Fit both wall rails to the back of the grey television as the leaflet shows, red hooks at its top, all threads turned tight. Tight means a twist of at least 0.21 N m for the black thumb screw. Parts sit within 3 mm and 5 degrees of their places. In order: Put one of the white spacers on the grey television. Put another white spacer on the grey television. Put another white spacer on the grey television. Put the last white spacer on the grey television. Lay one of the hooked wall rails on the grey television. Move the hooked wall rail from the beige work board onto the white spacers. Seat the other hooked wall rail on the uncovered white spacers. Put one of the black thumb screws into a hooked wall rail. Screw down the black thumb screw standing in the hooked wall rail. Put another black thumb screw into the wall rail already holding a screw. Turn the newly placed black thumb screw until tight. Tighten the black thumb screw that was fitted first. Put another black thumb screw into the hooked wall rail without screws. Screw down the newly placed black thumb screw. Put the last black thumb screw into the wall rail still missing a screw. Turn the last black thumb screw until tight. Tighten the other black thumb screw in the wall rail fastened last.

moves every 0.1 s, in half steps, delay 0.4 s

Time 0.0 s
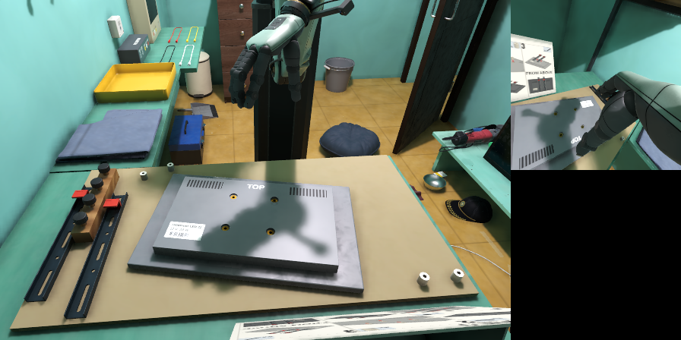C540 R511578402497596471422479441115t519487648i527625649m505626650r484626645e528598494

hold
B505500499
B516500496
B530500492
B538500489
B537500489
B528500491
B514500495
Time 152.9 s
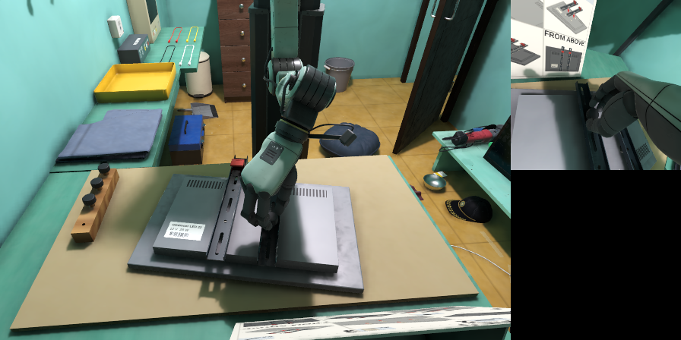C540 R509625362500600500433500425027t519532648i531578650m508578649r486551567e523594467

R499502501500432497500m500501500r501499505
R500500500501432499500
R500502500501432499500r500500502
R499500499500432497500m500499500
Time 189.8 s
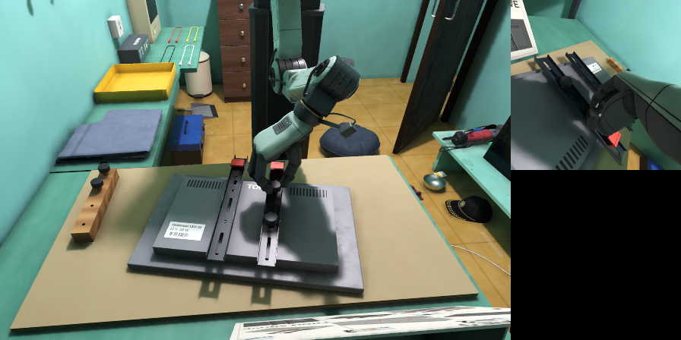C540 R513625387500600500402500479018t519538648i531575649m507573649r487552568e527598476

R499500501500420500500t501500500m500501500
R500500503499422501500t500499500i500502500m500502500
R499500501497424500500t500497500i500502500m500503500
R500500500499428499500i500501500
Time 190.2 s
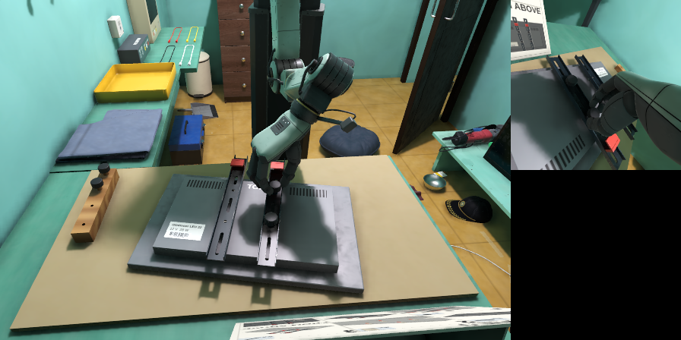C540 R513625386501600500409501458021t519535648i530576649m507575649r487552568e525599480

R500500500499432499500m500502500r500499503
R499500501499434499500i500501500m501502500r500497507
R499500501499432499500r500497508
R499500499500432500500r500498507
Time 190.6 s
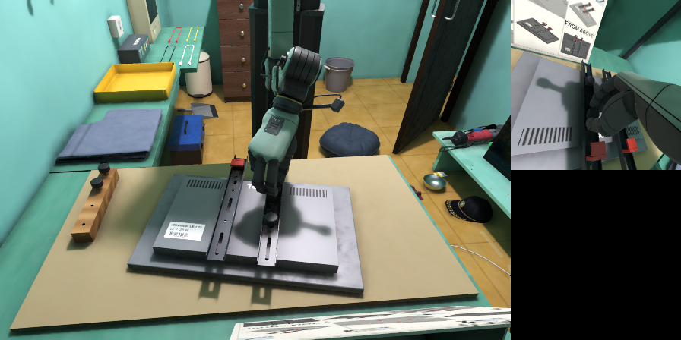C540 R513625387500600500449500414026t519533648i530579649m507578649r487552568e521602492

R499500499500434500500i500501500r500500505
R497500500501432499500t500499500i500501500r500500503
R499500501501428499500i500501500m500501500
R500500500500426500500i500502501
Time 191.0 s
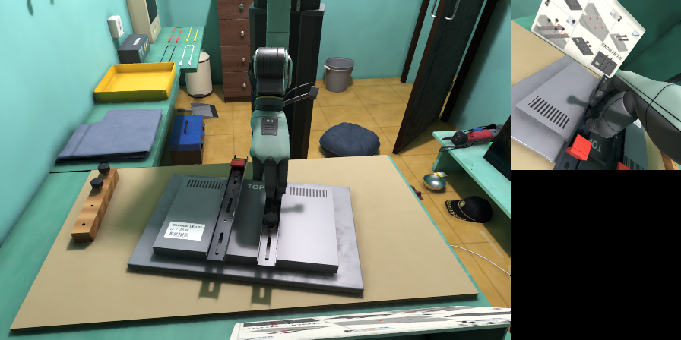C540 R513625387500600500499500400028t519532648i530579649m508580649r487549575e519603495

R499502499500420500500t500504501i500499501m500497501
R499500499501414499500t500504500i500497500
R499500499501422499500t500505500i500495500m500495500
R499500499503450500500t500501500i500495500m500496500
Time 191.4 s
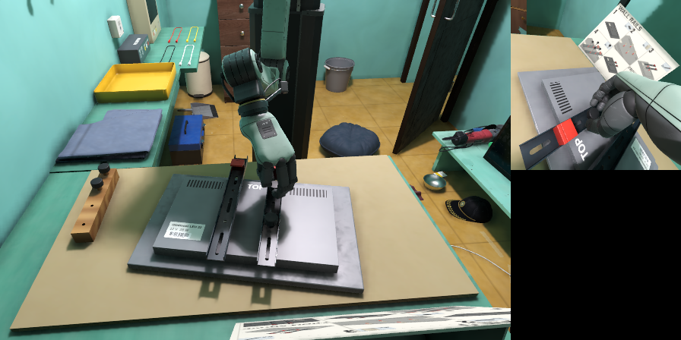C540 R512624387500600500550500413030t519532648i530580649m508581649r487549579e514601488

Rt500502499i500501500m500499499
R501498501503512500500t501509498i500498499m500497499r500500499
R500500503500538500500t501515496i499495498m500495497r500500496
R501500501500564500500t502515496m500494498
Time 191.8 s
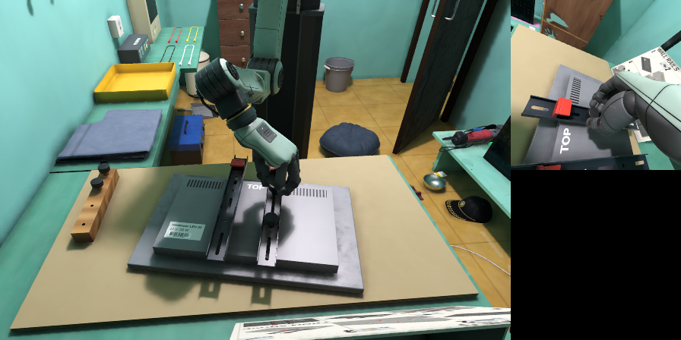C540 R512625386500600499590499456023t520535649i531577650m508576650r487548579e508597474

R503500503500580500500t503517495i499493498m499493497r500500496
R504500501500582500500t503518494r500500497
R504500501500578500500t503518494i499492498r500500497
R503500500499576501500t504519494i499492498m500492497r500501497
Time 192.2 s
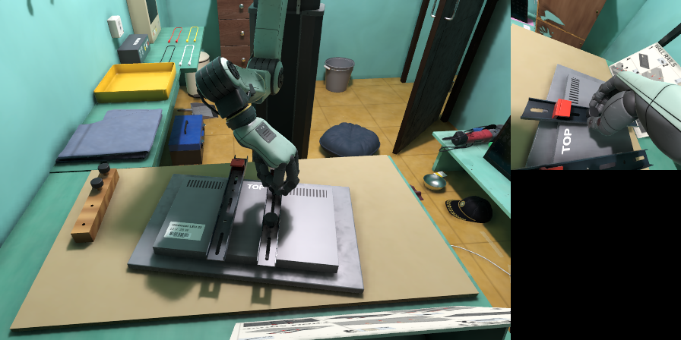C540 R512625386500600500582500442019t519537648i531576649m508574649r487549577e508597475

R503500500499572501500t504518495r500501497
R504500498499570501500m500493498r500501497
R504500498500568500500t503517495i499493498r500501497
R504500498500568500500t503516495i499494498m500495498
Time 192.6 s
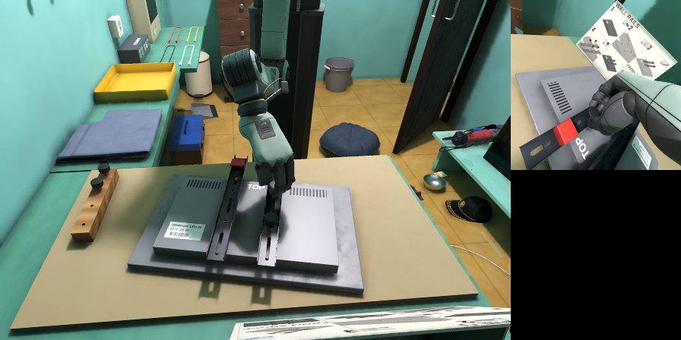C540 R512625387501600500534500406017t518538648i531576649m507573649r487549573e514601488

R504500498500568500500t503515496r500502498
R504500498499568501500t503513496i499495498m500496498
R503500497501570501500t504513497i499495499
R503500497500574500500
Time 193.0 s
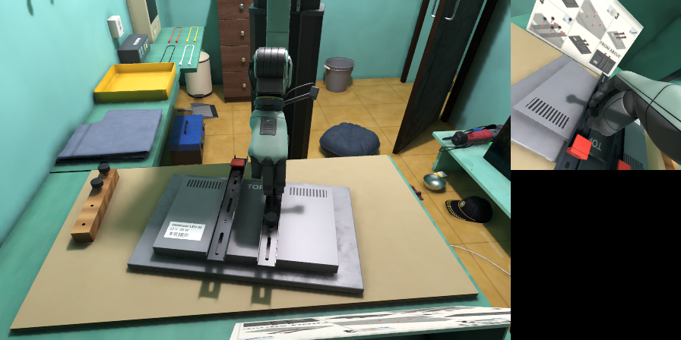C540 R512625387501600500482500402017t518538648i531575649m508573649r487550569e519603495

R503500497500576500500t504515496i499494498m500495498
R503500497501580501500
R503500494501584501500t503512497i499495499m500496499
R501500496500556503500t501505499i500498500m500498500
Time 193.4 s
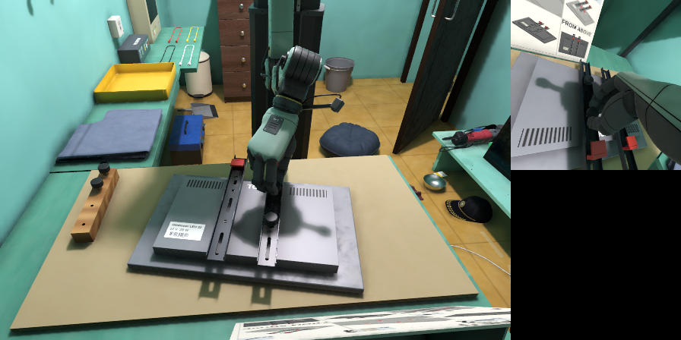C540 R512625387501600500435501424018t518537648i531576649m508573649r487552567e521602492

R501500496499512501500t501500500i500500501m500501500
R500500497500468500500t501499500i500501500
R499500499501434499500
R499500499500420500500t501499500i500501500m500500499
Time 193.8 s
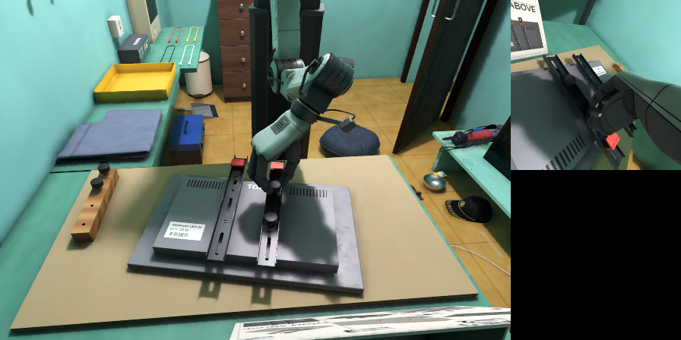C540 R513625387500600500404500472018t518538648i531576650m508574649r487552567e526599480

R500500500497422500500t500499500i500503500m500502500
R500500500499424499500t500497500i500503500m500504500
R499500501500426500500
R499500501499430499500t500499500
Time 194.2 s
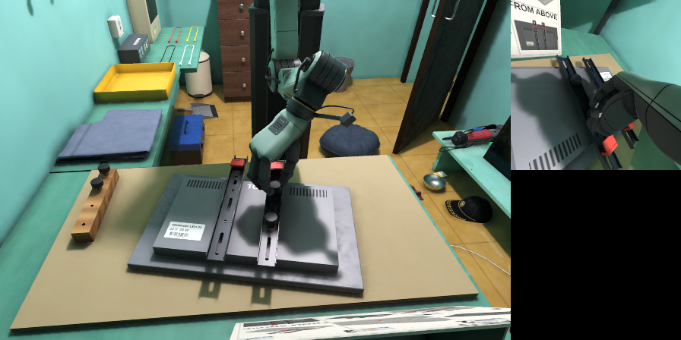C540 R513625386500600501417501444022t519535649i531577650m508575649r487552567e524600483

R500500500499434499500t500499500r500498505
R499500501499434499500m500501501r500496508
R500500500499434499500t501499500i500501500r500498509
R499500499500434500500r500499507
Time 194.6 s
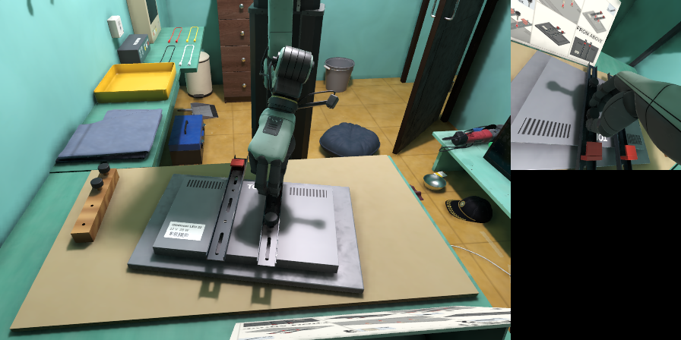C540 R513625386500600501461501408028t519532649i531580650m508579649r487552567e520602493

R497500500500432500500
R497500500500428500500m500501500r500500502
R499500499501424499500t500501500m501499500r500500501
R500500500501420499500t500504500i500497500m500496500r500500501
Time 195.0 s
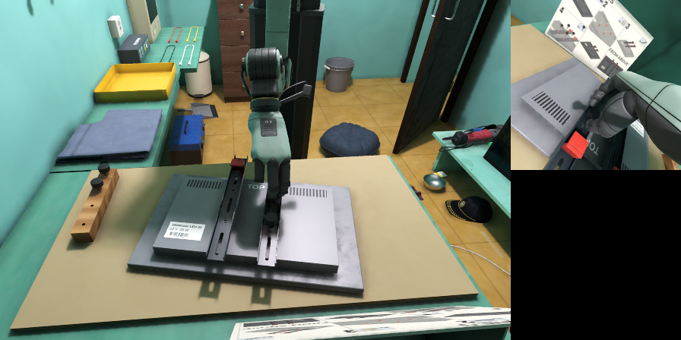C540 R513625387500600500511500401029t519532649i531580650m508580650r487549576e518603494

R500500500501414499500t500505500i500496500m500495500
R499500499501422499500t500505500i500496500m500495500
R499498499501450499500t500501500i499500500m500499500
Rt501508497i499497499m500497498r500500498
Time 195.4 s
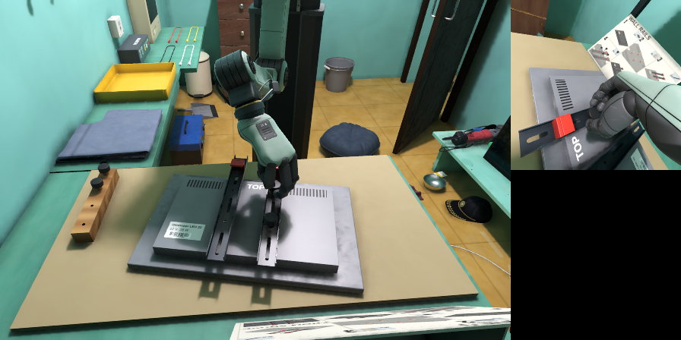C540 R512625386500600500563500422029t519532649i531581650m508580650r487549579e513600485

R501500501501512501500t501516495i499494498m500494497r500500496
R501500501501538501500t502520493i499491497m500492496
R501500501500564500500t503522493i499490497m499491496r500500496
R501500501500582500500t503523492m499490496r500500497
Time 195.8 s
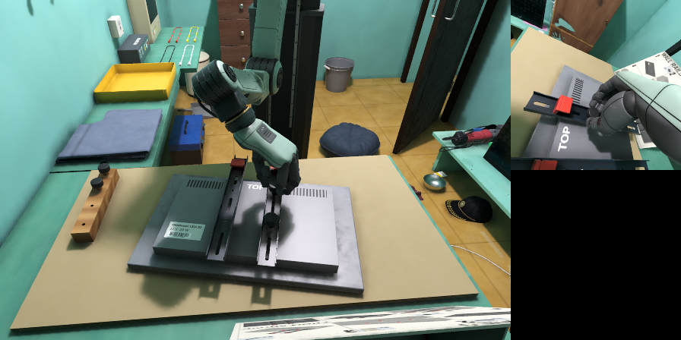C540 R512625386501600499591499459022t520535649i530577650m508575650r487549580e508596472

R503498500500582500500t503524492i499490497m499490496r500500497
R503498500500578500500r500501497
R503500500499576501500t504523492r500501497
R503500500499572501500t504521493m500491497r500501497
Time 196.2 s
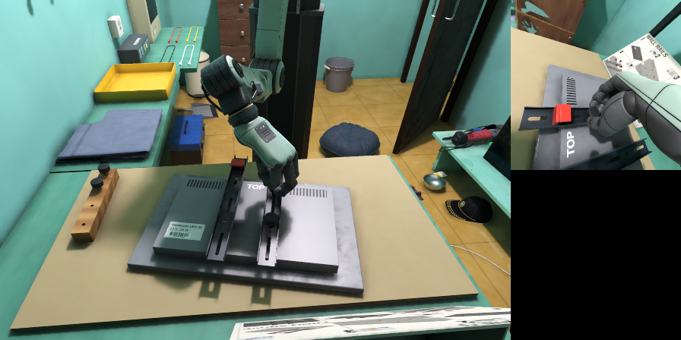C540 R512625386500600500572500430018t519538648i530576649m508574649r487549574e510598478

R503498500499570501500t504520494i498492498m500492498r500501497
R504500498500568500500t504518495m500493498
R504500498500568500500t504517495i499493498r500501498
R503500497500568500500t504516495m500494497r500501499
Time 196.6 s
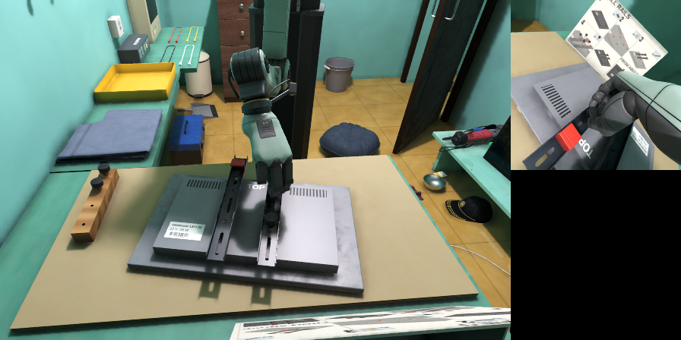C540 R512625387500600500521500402017t518538648i531575649m507573649r487550571e516602491

R503500497500568500500t504514496i499494498m500495498
R503500497501572501500t504513496i499495498m500496498
R503500497501574501500
R503500497499576501500
